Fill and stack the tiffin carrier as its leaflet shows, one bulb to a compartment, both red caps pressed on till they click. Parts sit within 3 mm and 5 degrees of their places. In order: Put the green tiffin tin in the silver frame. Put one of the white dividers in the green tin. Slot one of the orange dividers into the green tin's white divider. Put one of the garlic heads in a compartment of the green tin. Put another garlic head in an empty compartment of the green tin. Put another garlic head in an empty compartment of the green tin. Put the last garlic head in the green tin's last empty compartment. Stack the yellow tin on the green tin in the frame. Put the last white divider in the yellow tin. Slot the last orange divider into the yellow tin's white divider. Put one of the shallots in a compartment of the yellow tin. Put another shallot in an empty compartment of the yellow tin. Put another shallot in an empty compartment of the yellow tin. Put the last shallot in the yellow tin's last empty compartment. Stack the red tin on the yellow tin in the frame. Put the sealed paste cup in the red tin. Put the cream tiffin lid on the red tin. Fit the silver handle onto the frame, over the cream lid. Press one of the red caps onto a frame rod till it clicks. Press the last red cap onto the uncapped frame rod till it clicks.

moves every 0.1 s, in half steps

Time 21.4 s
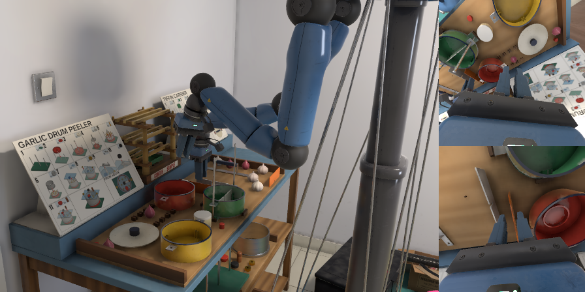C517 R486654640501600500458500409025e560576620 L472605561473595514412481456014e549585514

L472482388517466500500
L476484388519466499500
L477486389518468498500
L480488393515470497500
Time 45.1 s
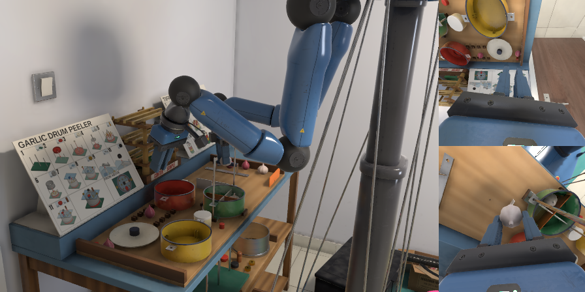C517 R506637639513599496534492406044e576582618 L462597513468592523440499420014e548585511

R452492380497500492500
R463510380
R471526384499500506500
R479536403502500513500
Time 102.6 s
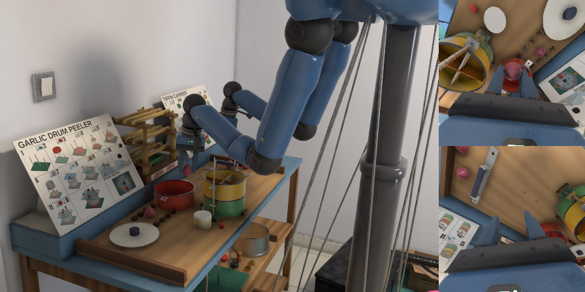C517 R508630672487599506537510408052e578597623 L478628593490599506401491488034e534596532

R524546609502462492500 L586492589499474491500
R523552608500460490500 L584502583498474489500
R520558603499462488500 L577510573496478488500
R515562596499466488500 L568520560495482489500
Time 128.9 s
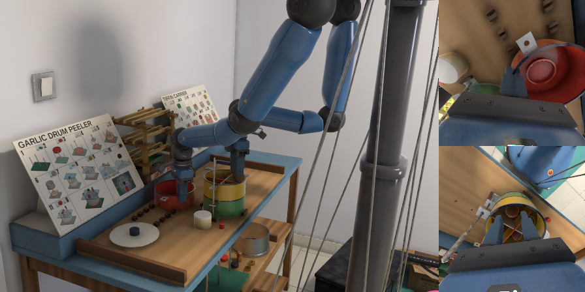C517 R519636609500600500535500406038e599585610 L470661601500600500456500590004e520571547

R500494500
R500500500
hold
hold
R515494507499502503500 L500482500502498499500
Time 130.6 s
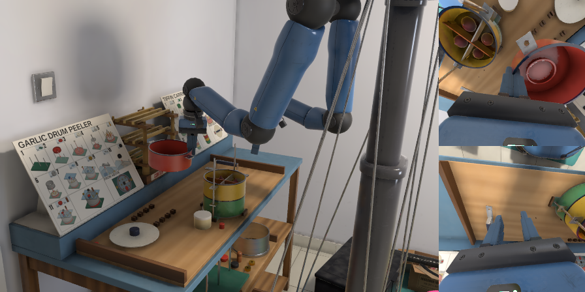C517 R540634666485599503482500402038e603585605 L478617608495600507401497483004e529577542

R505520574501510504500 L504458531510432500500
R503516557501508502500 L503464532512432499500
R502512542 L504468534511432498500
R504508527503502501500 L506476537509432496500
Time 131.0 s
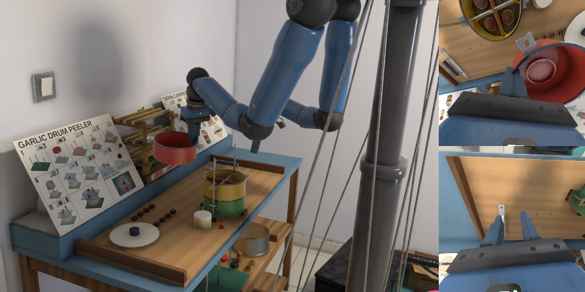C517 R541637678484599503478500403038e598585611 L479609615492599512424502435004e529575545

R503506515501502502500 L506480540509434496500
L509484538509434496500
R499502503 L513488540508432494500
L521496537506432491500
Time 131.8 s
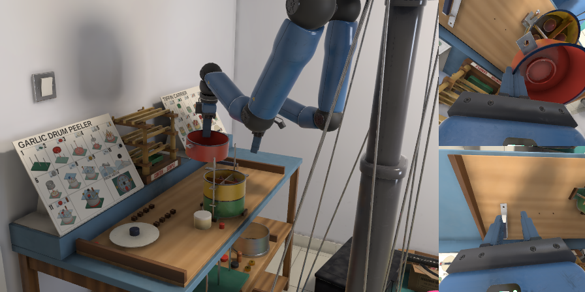C517 R541638679483598504477500403038e597585612 L492608628494600508514509401004e530571555

L555528484489462491500
L543526478490474492500
L531522478494484495500
L519516485495490496500
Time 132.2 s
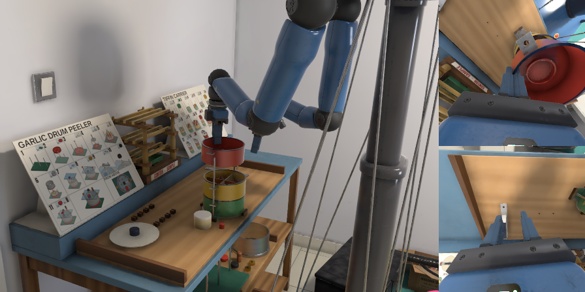C517 R541637679483598504477500403038e597585612 L501614624498600502533502405004e534573552

L510510490496494498500
L504506495
L502502499499500498500
hold
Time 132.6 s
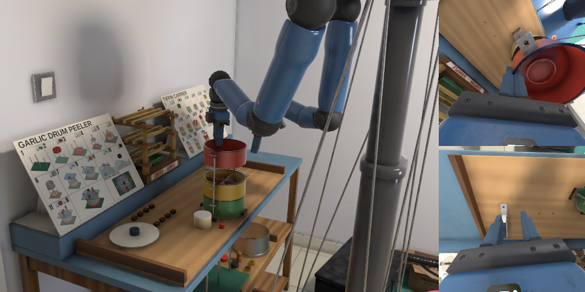C517 R541637679483598504477500403038e597585612 L501614623499600501534501406004e535574552

hold
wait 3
L502502499496498498500
L502504496
L502512496
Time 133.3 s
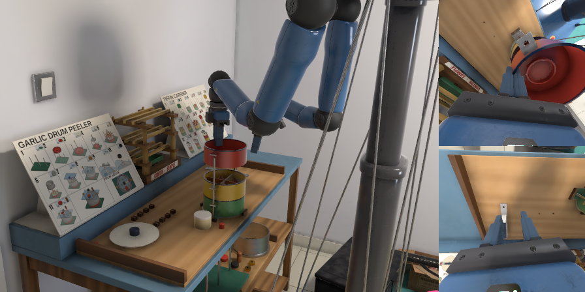C517 R541637679483598504477500403038e597585612 L502615623500600499535499406004e534573552

L502520499499500498500
L500528500
L500534500
L502544499
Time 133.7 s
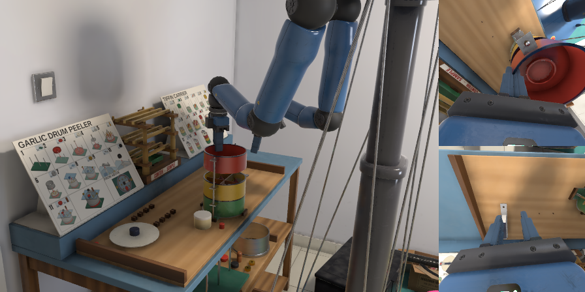C517 R541637679483598504477500403038e597585612 L502621623501600499535499406004e535574551

L502548499
L500538500
L500522500
L500510500
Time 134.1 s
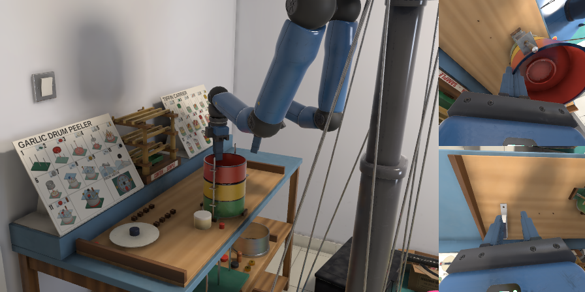C517 R541637679483598504477500403038e597585612 L502629623501600499535499406004e535574551

hold
hold
L500504500500500500512
hold
hold
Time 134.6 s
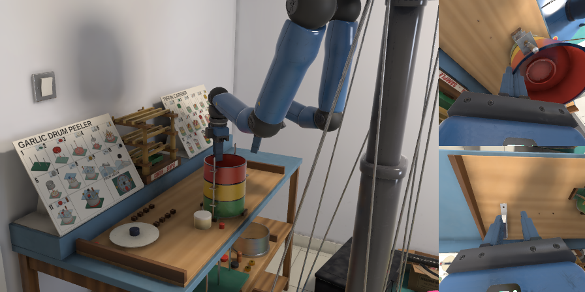C517 R541637679483598504477500403038e597585612 L502629623500600500535499406004e535574551

hold
hold
hold
L502490499
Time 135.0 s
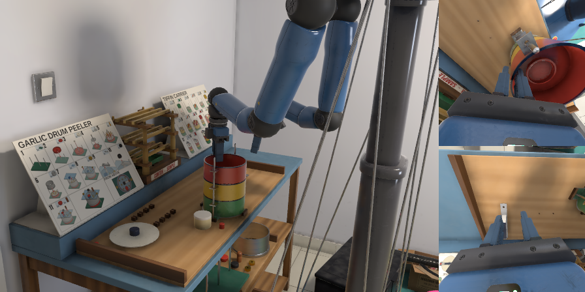C517 R541638679483598504477500403038e597585612 L502629623501600499535499406016e535574551

L502472499
L502458496500502500500
L503454493503504501500
L509454482504512502500
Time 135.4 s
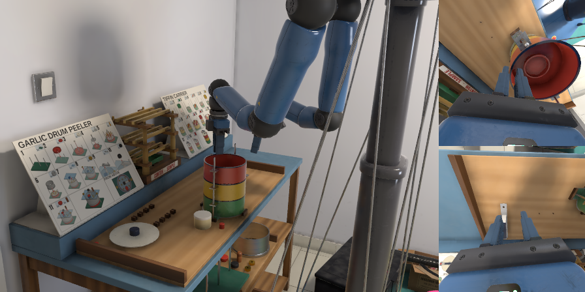C517 R541637679483598504477500403038e597585612 L502621622500600500534500406016e535575550

L518454463508524504500
L526454443513534508540
L533456424514540510540
L534464411512546511540
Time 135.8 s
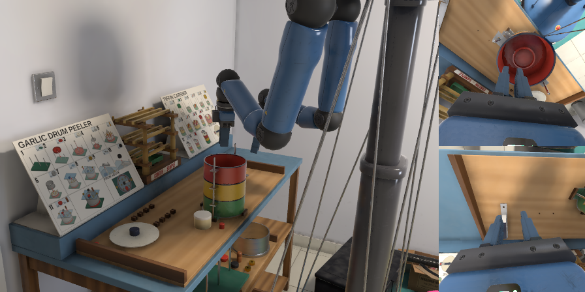C517 R541638679483598504477500403038e597585612 L507610610496599510510510401017e542581537

L530478406509548513540
L525496403506546513540
L517518398504546509532
L507540401501546509500
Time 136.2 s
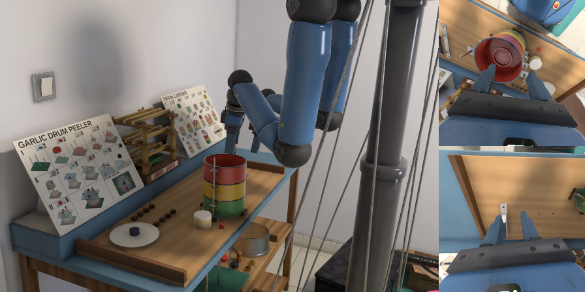C517 R541637679483598504477500403038e597585612 L513608589492598518473516405075e552585514

L495558409498544508500
L484572421498544508500
L476582437501546512500
L467588452502548513500
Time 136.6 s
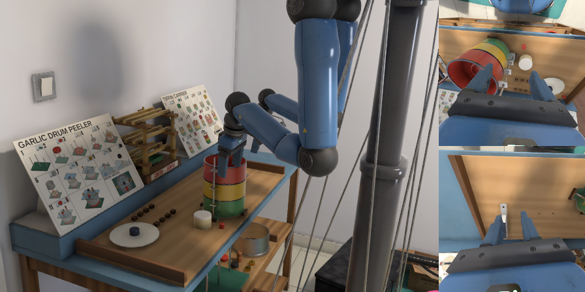C517 R541637679483598504477500403038e597585612 L510622571492597521442513420078e564583498

L461590468503548515500
L456590482504546517500
L451586495504544517500
L450574508503538515500
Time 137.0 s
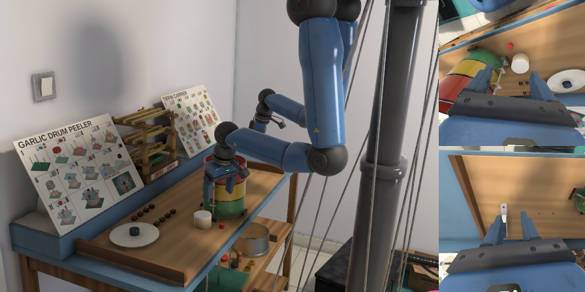C517 R541637679483598504477500403038e597585612 L501642566490596528416507446078e568583500

L451560517504532512500
L459546521502524511500
L469534522501516509500
L478522518502508506500
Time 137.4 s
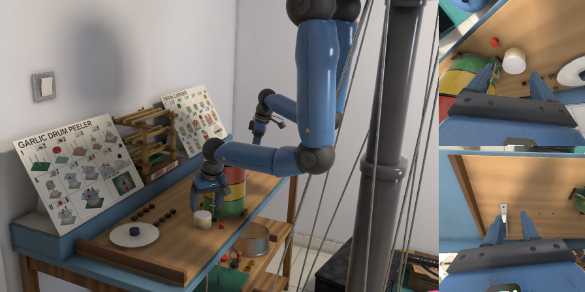C517 R541637679483598504477500403038e597585612 L492652570489594531407501463078e562584505

L485512513502504503500
L493506507
hold
hold
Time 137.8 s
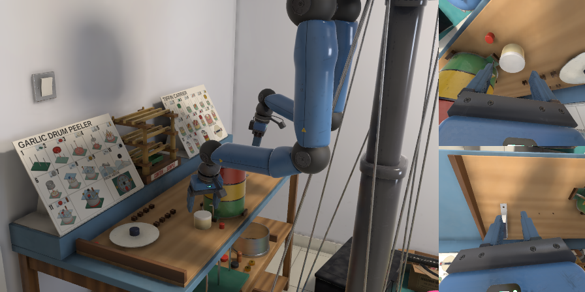C517 R541637679483598504477500403038e597585612 L490653572488594533406500465078e560585507

hold
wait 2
L502520499498502501500
L503538498497502499500
L502546499
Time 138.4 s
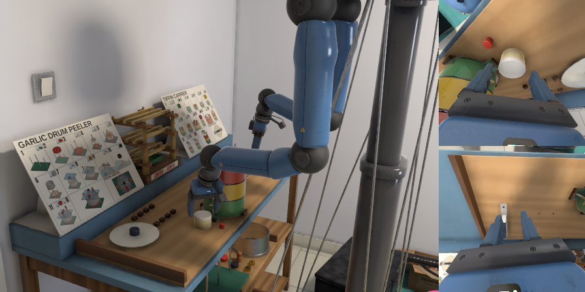C517 R541637679483598504477500403038e597585612 L490659572488594531406500466078e559585507

L500544500
L500534500
L500522500
L500512500
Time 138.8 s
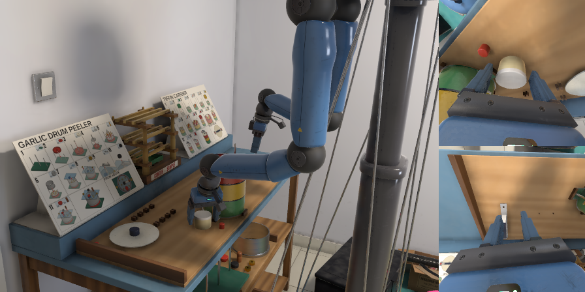C517 R541637679483598504477500403038e597585612 L490665572488594531406500466078e558585508

hold
hold
L500502500500500500474
hold
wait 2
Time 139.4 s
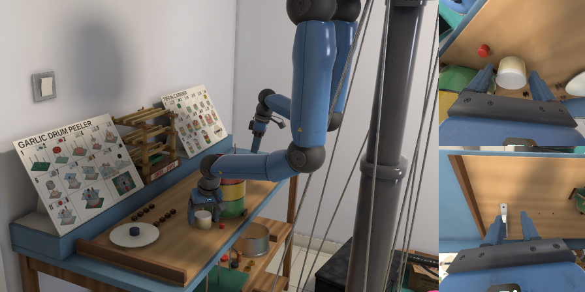C517 R541637679483598504477500403038e597585612 L490665572488594531406500466070e557585509

hold
hold
hold
hold
L502482499500500500490
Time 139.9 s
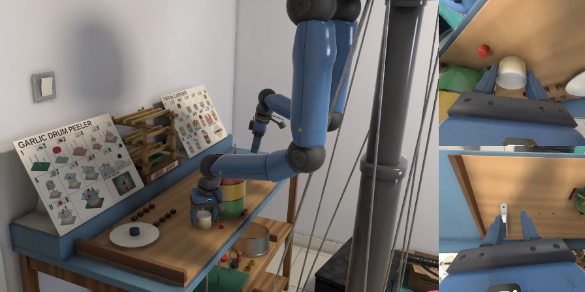C517 R541637679483598504477500403038e597585612 L490665572488594531406500466059e558585509

L505460497
L517438486496496498500
L532420476494494495500
L542404473494494495500
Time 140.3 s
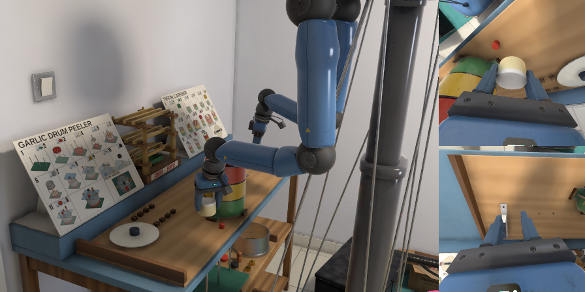C517 R541638679483598504477500403038e597585612 L495649568489595528407501463058e563584504

L548396479495492496500
L551394494496492498500
L551394511500492500500
L548400535507490503500
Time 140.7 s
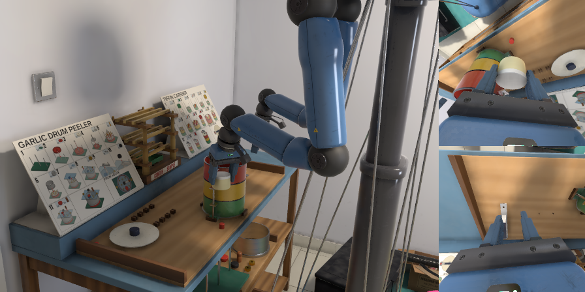C517 R541637679483598504477500403038e597585612 L506624568487596527410500457058e569582497

L544410557512490506500
L534428574512492506500
L523448583509492506500
L508472589507490503500
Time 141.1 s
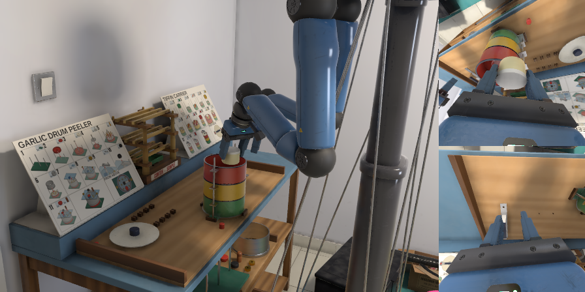C517 R541637679483598504477500403038e597585612 L512610584480593532413499450058e561584498

L494492589503490501500
L484512579499490498500
L483524567498490497500
L485524549498494497500
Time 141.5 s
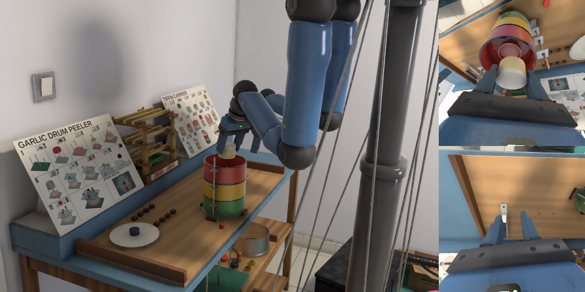C517 R541638679483598504477500403038e597585612 L509613601479593529418499443058e553585513

L489520534498496497500
L495516521
L498510511
L498506504
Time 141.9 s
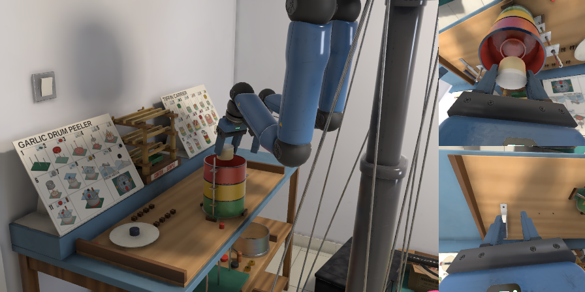C517 R541637679483598504477500403038e597585612 L508615605480594528418500442058e550585518

hold
L500502500
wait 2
L503504501499498498500
L503510501497498499500
